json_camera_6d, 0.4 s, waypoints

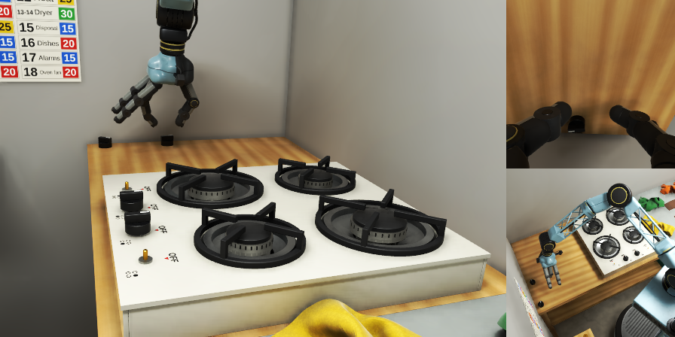R -225 -131 1279, -15 88 46, -93 3 -36, 45, tips 0 -35 176, 30 125 157, 0 33 178, -30 125 157. Camera 365, 4 -95 -30
{"arm": {"position": [-0.225, -0.131, 1.279], "rotation": [0.332, 0.483, -0.810, -0.931, 0.030, -0.364], "gripper": 0.045, "thumb": [0.000, -0.035, 0.176], "index": [0.030, 0.125, 0.157], "middle": [0.000, 0.033, 0.178], "ring": [-0.030, 0.125, 0.157]}}

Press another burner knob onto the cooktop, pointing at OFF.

{"arm": {"position": [-0.242, -0.133, 1.392], "rotation": [0.333, 0.484, -0.809, -0.932, 0.038, -0.361], "gripper": 0.046, "thumb": [0.000, -0.036, 0.176], "index": [0.030, 0.124, 0.157], "middle": [0.000, 0.034, 0.178], "ring": [-0.030, 0.125, 0.157]}}
